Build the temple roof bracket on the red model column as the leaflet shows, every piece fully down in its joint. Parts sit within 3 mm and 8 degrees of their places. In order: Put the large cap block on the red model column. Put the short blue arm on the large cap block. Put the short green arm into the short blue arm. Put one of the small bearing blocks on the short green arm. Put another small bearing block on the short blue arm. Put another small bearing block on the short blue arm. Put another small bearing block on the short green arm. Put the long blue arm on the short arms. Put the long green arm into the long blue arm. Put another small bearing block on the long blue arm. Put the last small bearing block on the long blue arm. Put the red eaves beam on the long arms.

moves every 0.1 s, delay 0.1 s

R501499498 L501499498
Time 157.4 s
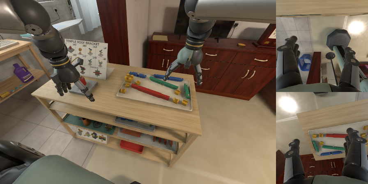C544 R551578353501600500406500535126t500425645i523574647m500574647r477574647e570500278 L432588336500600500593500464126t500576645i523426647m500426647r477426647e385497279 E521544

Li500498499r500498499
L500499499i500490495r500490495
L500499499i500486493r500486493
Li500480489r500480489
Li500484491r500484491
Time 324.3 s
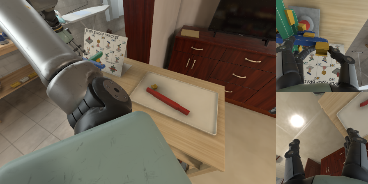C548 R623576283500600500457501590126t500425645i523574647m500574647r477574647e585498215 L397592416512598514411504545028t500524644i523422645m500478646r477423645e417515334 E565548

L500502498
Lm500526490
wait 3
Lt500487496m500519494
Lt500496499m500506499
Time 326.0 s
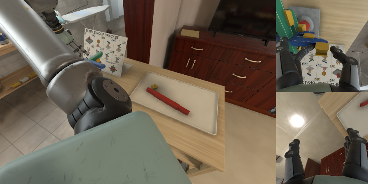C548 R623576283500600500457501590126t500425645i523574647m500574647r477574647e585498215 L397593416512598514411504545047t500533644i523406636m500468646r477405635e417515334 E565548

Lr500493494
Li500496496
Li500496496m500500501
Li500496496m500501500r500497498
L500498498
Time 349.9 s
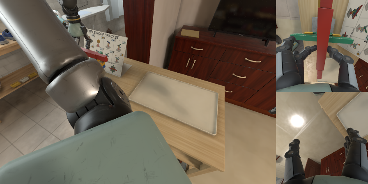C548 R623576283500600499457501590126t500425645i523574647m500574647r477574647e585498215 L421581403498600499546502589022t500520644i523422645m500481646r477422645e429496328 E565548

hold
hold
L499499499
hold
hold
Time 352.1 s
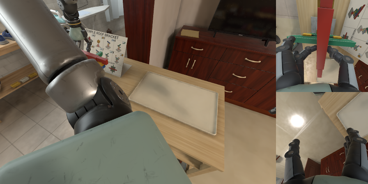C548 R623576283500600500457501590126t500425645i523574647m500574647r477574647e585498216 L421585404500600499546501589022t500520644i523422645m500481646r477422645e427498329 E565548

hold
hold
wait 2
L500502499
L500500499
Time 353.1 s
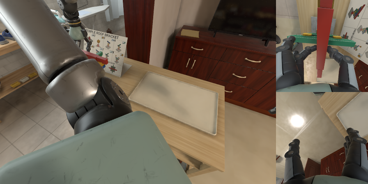C548 R623576283500600499457501590126t500425645i523574647m500574647r477574647e585498215 L421584404500600498546502589022t500520644i523422645m500481646r477422645e428497329 E565548

hold
hold
L499499499
hold
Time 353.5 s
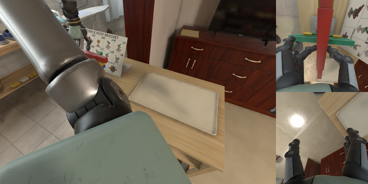C548 R623576283500600500457501590126t500425645i523574647m500574647r477574647e585498215 L421583404500600498546502589022t500520644i523422645m500481646r477422645e428497329 E565548

hold
hold
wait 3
L499497499500500499500
L499496500499500498500
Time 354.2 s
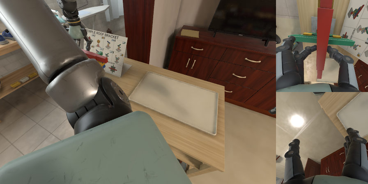C548 R623576283500600500457501590126t500425645i523574647m500574647r477574647e585498215 L421583404500600498546502589022t500520644i523422645m500481646r477422645e428497329 E565548

L499496500498499498500
L499497499499499498500
L500500499
L499502498500500499500
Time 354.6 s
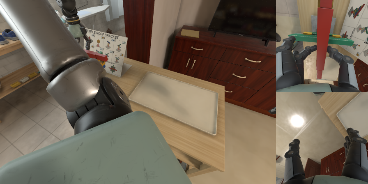C548 R623576283500600499457501590126t500425645i523574647m500574647r477574647e585498215 L421583404503600497545502589022t500520644i523422645m500481646r477422645e429497330 E565548

L499503498
L499503499
hold
L500500498
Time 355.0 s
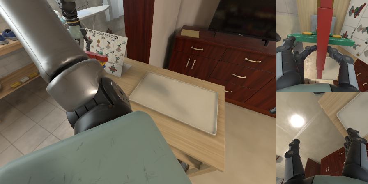C548 R623576283500600500457501590126t500425645i523574647m500574647r477574647e585498215 L421584404503600496545502589022t500520644i523422645m500481646r477422645e428498331 E565548

L500499497500501500500
L499498497500502500500
hold
hold
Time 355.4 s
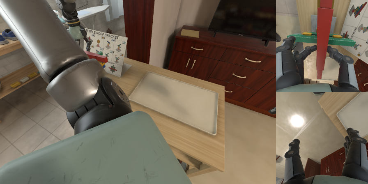C548 R623576283500600499457501590126t500425645i523574647m500574647r477574647e585498215 L421584404503600496546502589022t500520644i523422645m500481646r477422645e428498331 E565548

L500500498501499501500
L500501498
L500501498501500501500
L500501498
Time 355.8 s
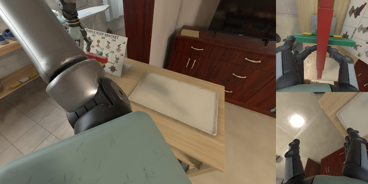C548 R623576283500600499457501590126t500425645i523574647m500574647r477574647e585498215 L421585404502600497546502589022t500520644i523422645m500481646r477422645e428498330 E565548

L501502499501500501500
L501502499501501502500
L500501498
hold
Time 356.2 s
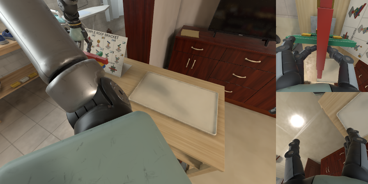C548 R623576283500600499457501590126t500425645i523574647m500574647r477574647e585498215 L421586404500600498547502588022t500520644i523422645m500481646r477422645e427498329 E565548

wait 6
L500500498
hold
hold
Lt500487495m500522491
Lt500495499m500508498
Lt500501500m500500501
Lm500499500
L499500498t500501500
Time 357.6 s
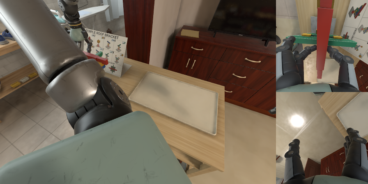C548 R623576283500600500457501590126t500425645i523574647m500574647r477574647e585498215 L421586404500600498547502588025t500522644i523422645m500479647r477422645e427498329 E565548

Lt500501500m500500499
Lt500503500i500498499m500497500r500498499
Lt500507500i500491496m500494500r500491495
Lt500508500i500487493m500494500r500486492
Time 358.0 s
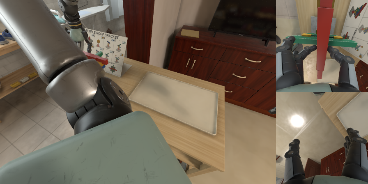C548 R623576283500600499457501590126t500425645i523574647m500574647r477574647e585498215 L421587404500600498547502588030t500525645i523420644m500477646r477420644e427498329 E565548

Lt500505500i500483490r500486492
Lt500502500i500485490r500488492
Li500488491r500490493
Li500493494r500492494
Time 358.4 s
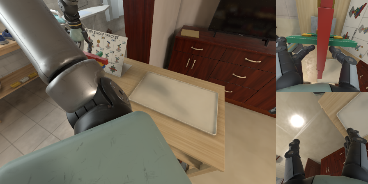C548 R623576283500600500457501590126t500425645i523574647m500574647r477574647e585498215 L421587404500600498547502588039t500529645i523403634m500472646r477406636e427498329 E565548

Lr500494496
Li500498498r500496497
hold
L500498499i500499499r500499499
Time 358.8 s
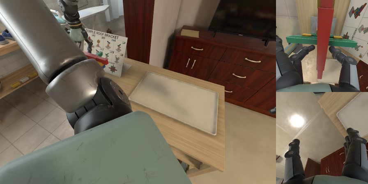C548 R623576283500600500457501590126t500425645i523574647m500574647r477574647e585498215 L421587404500600498547502588039t500529645i523398629m500472646r477398630e427498329 E565548

L500495499
L500490498
L500482498r500498498
L499474497
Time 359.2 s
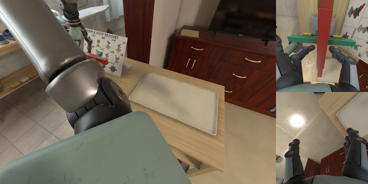C548 R623576283500600499457501590126t500425645i523574647m500574647r477574647e585498215 L421584404500600498547502588039t500529645i523398629m500472646r477399631e428497329 E565548

L497470495
L494470490t500502500m500498500
L488475481t500506500m500494500
L481480473t500509500m500491500e493492481
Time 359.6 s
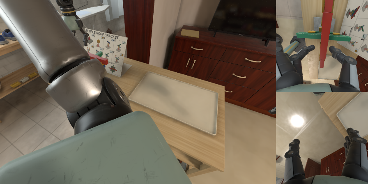C548 R623576283500600499457501590126t500425645i523574647m500574647r477574647e585498215 L418571400499600498547502588042t500531645i523398629m500471646r477399631e432490324 E565548

L477482466t500511500m500489500e478504479
L480487472t500512500m500489500e476511485
L490495487e489508497
hold
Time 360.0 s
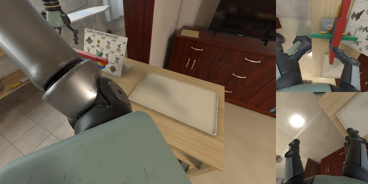C548 R623576283501600500457501590126t500425645i523574647m500574647r477574647e585498216 L411565390500600499547501588066t500542645i523398629m500459646r477399631e424493317 E565548

L502500500
Lt500501500
hold
hold
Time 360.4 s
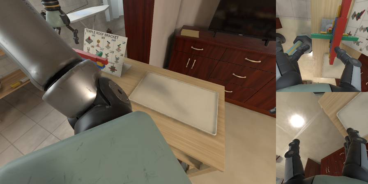C548 R623576283500600499457501590126t500425645i523574647m500574647r477574647e585498215 L411565390500600498547502588070t500544645i523398629m500457646r477399631e424492317 E565548

L500496499
L501492501
L503485504
L504479506
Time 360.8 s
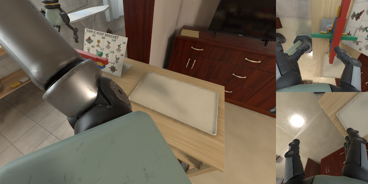C548 R623576283500600500457501590126t500425645i523574647m500574647r477574647e585498216 L412562391500600498547502588070t500544645i523398629m500457646r477399631e427491319 E565548

L504478506
L504480505
L503485503
L501490501
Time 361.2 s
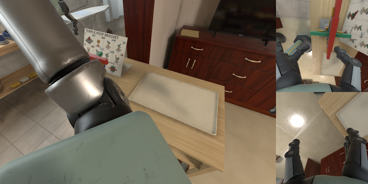C548 R623576283500600500457501590126t500425645i523574647m500574647r477574647e585498215 L413554394500600498547502588070t500544645i523398629m500457646r477399631e435487323 E565548

hold
L499498499
hold
hold
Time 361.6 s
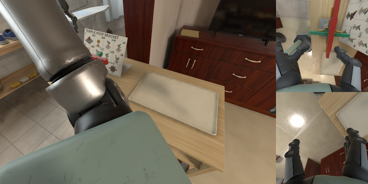C548 R623576283500600500457501590126t500425645i523574647m500574647r477574647e585498215 L414553394500600498547502588070t500544645i523398629m500457646r477399631e437486324 E565548

hold
hold
hold
hold
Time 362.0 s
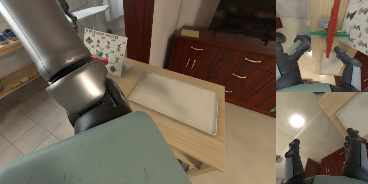C548 R623576283500600500457501590126t500425645i523574647m500574647r477574647e585498215 L414553394500600498547502588070t500544645i523398629m500457646r477399631e437486324 E565548

hold
hold
hold
hold
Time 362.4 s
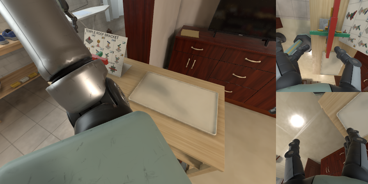C548 R623576283500600500457501590126t500425645i523574647m500574647r477574647e585498215 L414553394500600498547502588070t500544645i523398629m500457646r477399631e437486324 E565548

done
